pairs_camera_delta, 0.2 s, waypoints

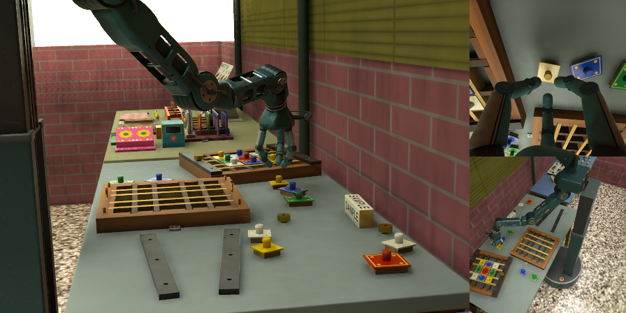R 118 14 1849, 2 98 18, -25 18 -95, 27, tips 0 -22 153, 19 11 152, -19 11 152. Base. Camera 438, -3 -98 -19

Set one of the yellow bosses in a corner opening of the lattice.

position x=+1 y=+22 z=+4 rotation rx=+0.0 ry=+0.0 rz=+0.1 grip=-1 thumb thumb_x=+0 thumb_y=+1 thumb_z=+0 index index_x=+0 index_y=+0 index_z=+0 middle middle_x=+1 middle_y=-1 middle_z=+0
